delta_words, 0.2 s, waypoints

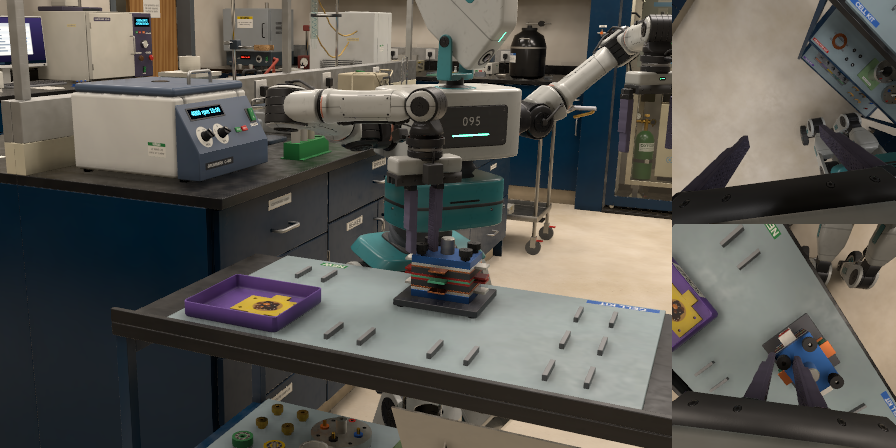R 163 398 1448, 0 100 0, 94 0 34, 33. L 715 265 1842, 0 100 0, -92 0 -40, 128. Base. Camera 521, 0 24 97, 100 -1 0

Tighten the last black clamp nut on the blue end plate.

R right 0 ccw 27 tipleft 1 close 19 L right 0 B500500500
